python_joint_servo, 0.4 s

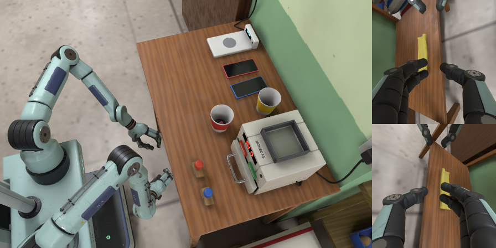R joints -36 91 -31 115 -6 -83 75, 519 74 362, 42 65 -64, 83 1 56, 28, tips 0 -26 177, 15 25 178, -15 24 178. L joints 69 72 35 119 13 -16 -78, 518 255 364, 49 -47 -73, -83 0 -56, 27, tips 0 26 177, 15 -24 178, -15 -25 178. Torso joints 236. Camera 497 -402 1878, 13 43 -89, 96 -28 1
right.servo_j([-0.634, 1.591, -0.549, 2.012, -0.113, -1.448, 1.309])
right.gripper.move(0.028)
right.move_thumb(0.000, -0.026, 0.177)
right.move_index(0.015, 0.025, 0.178)
right.move_middle(-0.015, 0.024, 0.178)
left.servo_j([1.208, 1.257, 0.619, 2.077, 0.231, -0.278, -1.360])
left.gripper.move(0.027)
left.move_thumb(0.000, 0.026, 0.177)
left.move_index(0.015, -0.024, 0.178)
left.move_middle(-0.015, -0.025, 0.178)
torso.move(0.236)

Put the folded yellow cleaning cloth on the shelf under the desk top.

finish()
